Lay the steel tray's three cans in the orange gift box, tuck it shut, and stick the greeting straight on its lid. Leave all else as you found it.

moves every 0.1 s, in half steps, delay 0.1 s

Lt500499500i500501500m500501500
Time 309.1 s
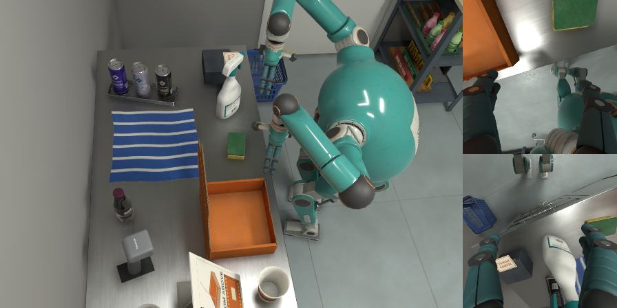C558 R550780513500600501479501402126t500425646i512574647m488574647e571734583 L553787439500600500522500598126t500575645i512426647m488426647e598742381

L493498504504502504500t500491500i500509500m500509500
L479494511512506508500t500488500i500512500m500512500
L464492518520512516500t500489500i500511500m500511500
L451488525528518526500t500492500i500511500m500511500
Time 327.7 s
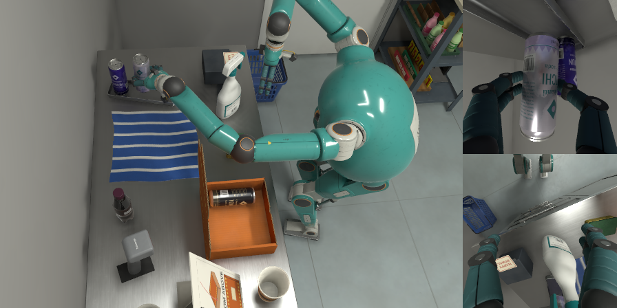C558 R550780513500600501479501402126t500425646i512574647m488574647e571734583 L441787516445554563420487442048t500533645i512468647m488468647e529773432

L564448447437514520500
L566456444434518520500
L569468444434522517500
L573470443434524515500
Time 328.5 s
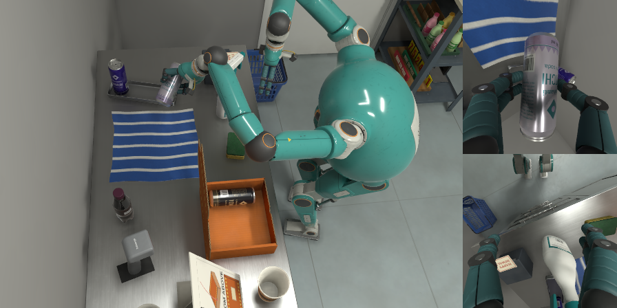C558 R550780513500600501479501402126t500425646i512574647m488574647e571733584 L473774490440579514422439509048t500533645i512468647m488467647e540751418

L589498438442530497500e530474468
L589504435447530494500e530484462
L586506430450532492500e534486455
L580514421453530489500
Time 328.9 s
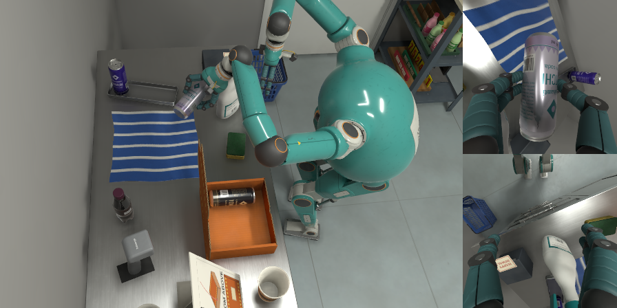C558 R550780513500600501479501402126t500425646i512574647m488574647e571734583 L492774476442581494428452550048t500533645i512468647m488467647e547747410

L575514414459530488500
L570516409463530487500
L565518405467528485500
L555520401470526485500
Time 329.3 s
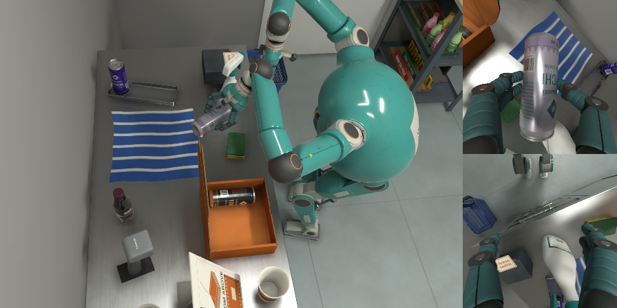C558 R550780513500600501479501402126t500425646i512574647m488574647e571734583 L508778456445582482439476576048t500533645i512468647m488467647e557749395

L548522397473526485500
L542522394476524485500
L538522393477522487500
L532520393480520486500
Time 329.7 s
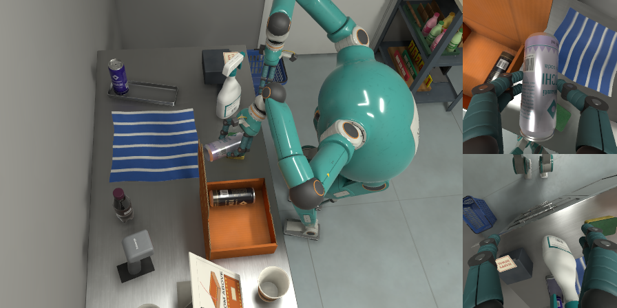C558 R550780513500600501479501402126t500425646i512574647m488574647e571734583 L518784434450583476454498589048t500533645i512468647m488467647e575757380

L528520392481520485500
L524522390483520486500e599544459
L521522388484520488500e597550468
L518522388486520489500
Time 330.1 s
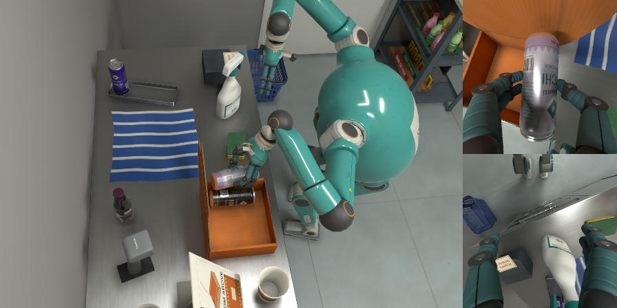C558 R550780513500600501479501402126t500425646i512574647m488574647e571734583 L524789410454585473469514594048t500533645i512468647m488468647e597767371

L515522388486518489500
L513518402487516490500
L510514422488514492500e548520499
L506508453494508495500e525514499
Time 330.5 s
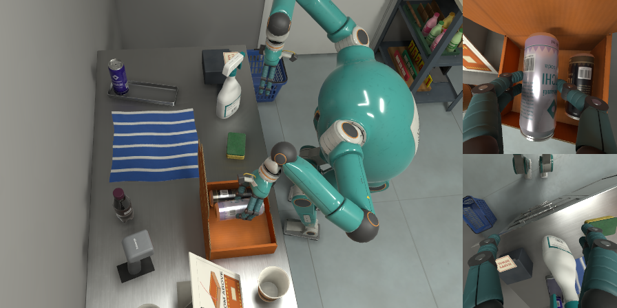C558 R550780513500600501479501402126t500425646i512574647m488574647e571734583 L527794387456585471483524596048t500533645i512468647m488468647e613773369

L502502480497504497500e508506500
hold
hold
hold
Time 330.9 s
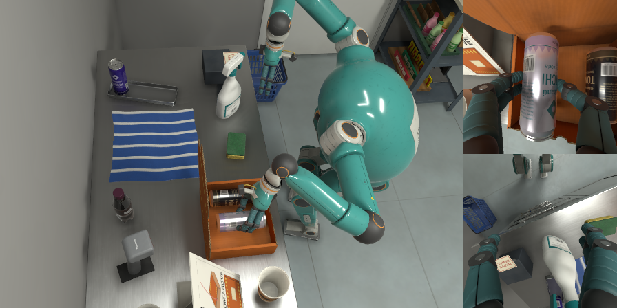C558 R550780513500600501479501402126t500425646i512574647m488574647e571734583 L528795383457586471487526596048t500533645i512468647m488468647e614773369

hold
L500506500
L499518499
L496534496
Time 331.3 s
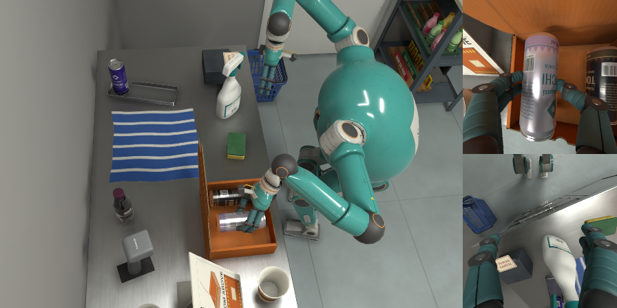C558 R550780513500600501479501402126t500425646i512574647m488574647e571734583 L527798382457585471487526596048t500533645i512468647m488468647e615773369

L493546493
L493552493e511510500
L494550497500502500500e508512500
L494538500
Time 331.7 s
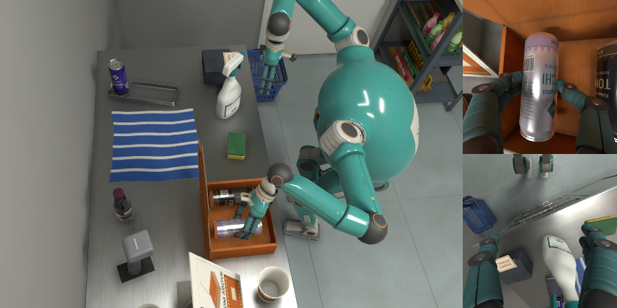C558 R550780513500600501479501402126t500425646i512574647m488574647e571734583 L526809381457586471487526596048t500533645i512468647m488468647e617775369

L497528500
L500514500
L500504500
L500500500
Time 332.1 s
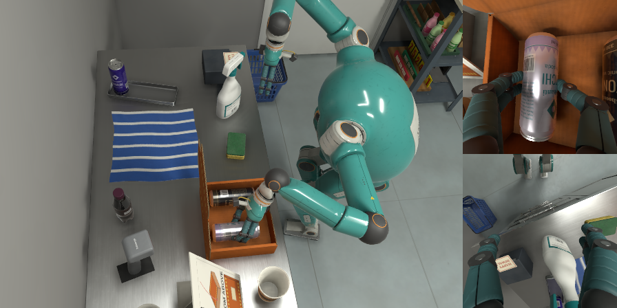C558 R550780513500600501479501402126t500425646i512574647m488574647e571734583 L525813381457586471487526596048t500533645i512468647m488468647e618775370

hold
hold
hold
Rt500508500i500492500m500492500 L501502501t500488497i500509498m500509498
Rt500512500i500488500m500488500 L500504500t500501500i500501500m500501500
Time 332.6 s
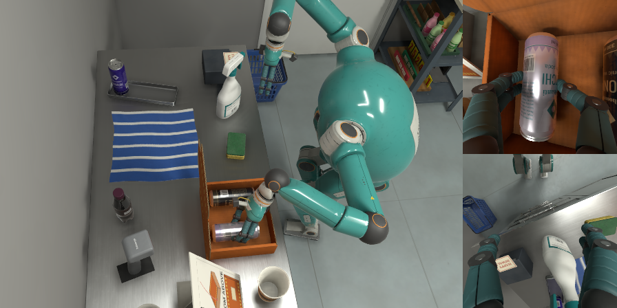C558 R550780513500600501479501402126t500427646i512572647m488572647e571734583 L525813381457586471487526596049t500534645i512468647m488467647e618775370

Rt500511500i500489500m500489500 L500504500t500501500i500499500m500499500
Rt500509499i500490499m500490499 L500502500t500502500i500497500m500497500
Rt500507500i500489500m500489500 L501502501t500502500i500496500m500496500
Rt500506500i500489500m500489500 L501500501497500500500t500506500i500492500m500492500
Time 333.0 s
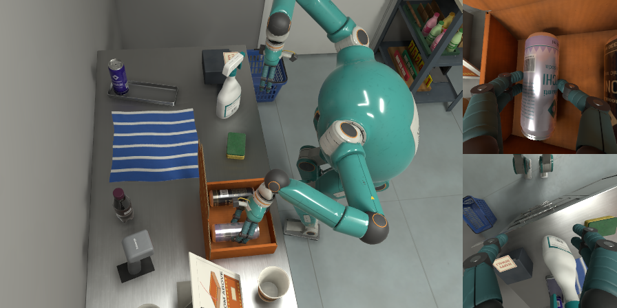C558 R550780513500600501479501402098t500441646i512556647m488556647e571734583 L525814381457585471487526596054t500537645i512466647m488465647e618774370

Rt500506500i500488500m500488500 L500496500487500499500m500494500
Rt500507500i500489500m500489500 L500490500477500498500
Rt500507500i500489500m500489500 L500482500463500495500e465480500
Rt500508500i500488500m500488500 L500476497452500493500e455476498
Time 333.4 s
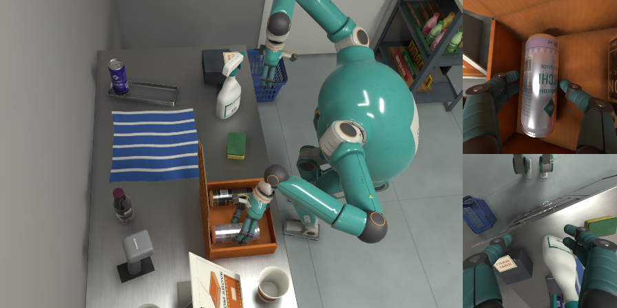C558 R550780513500600501479501402077t500448646i512543647m488543647e571734583 L525812381458580457488542590065t500542645i512459647m488459647e614771370

Rt500509500i500488500m500488500 L500472492453500494500
Rt500509500i500488500m500488500 L501466484462500494500
Rt500509500i500488500m500488500 L502452483
Rt500510500i500487500m500487500 L501438490503500500500
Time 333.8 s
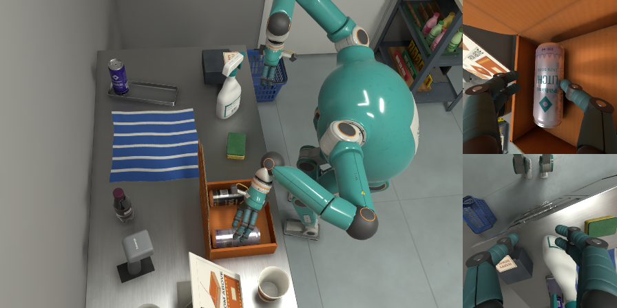C558 R550780513500600501479501402053t500459646i512529647m488529647e571734583 L526803377461567437490565575066t500543645i512459647m488459647e608767370

Rt500512500i500494500m500494500 L499428504526498505500e503514497
Rt500512500i500494500m500494500 L494428521540500507500e491516497
Rt500513500 L486446550537502507500e470506499
Rt500503499i500496499m500496499 L481468578524502506500
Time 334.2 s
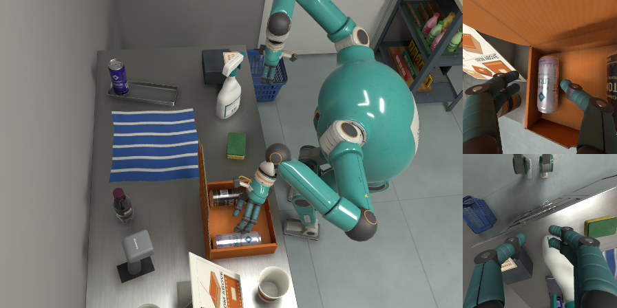C558 R550780513500600501479501402030t500473646i512521647m488521647e571734583 L524789383458578454488545588066t500542645i512459647m488459647e605769370

Rt500512496i500489497m500489497 L472484600513504507500
Rt500503499i500498499m500498499 L469494611509504508500
Rt500511497i500494498m500494498 L466500614507504507500
Rt500499502i500505502m500505502 L464500614507504507500
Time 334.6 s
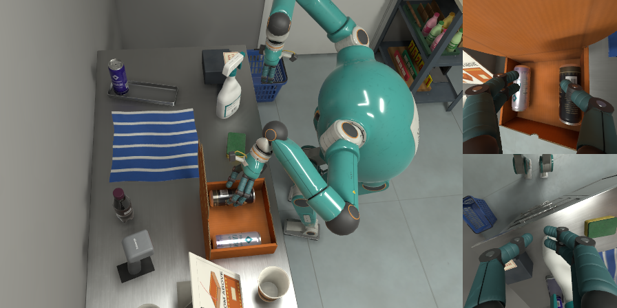C558 R550780513500600501479501402017t500481644i512515645m488515645e571734583 L518787406453579461488538592066t500542645i512459647m488459647e589763373

Rt500499501i500504501m500504501 L461498611507506507500
Rt500497502 L459496610504506507500
L455496609504506507500e411468556
L451496608507508507500
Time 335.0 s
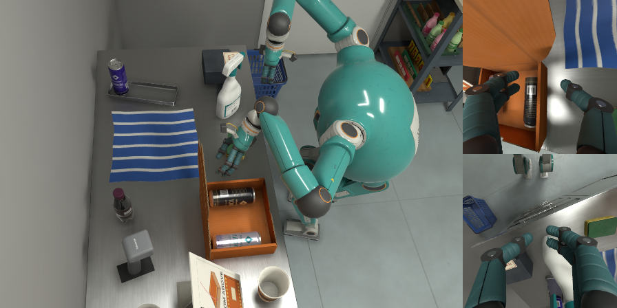C558 R550780513500600501479501402021t500480645i512518646m488518646e571734583 L509786430447578466490534593066t500542645i512459647m488459647e568756384

L449492606507508507500
L446494603506508505500
L442494599507510507500
L438494598507512507500
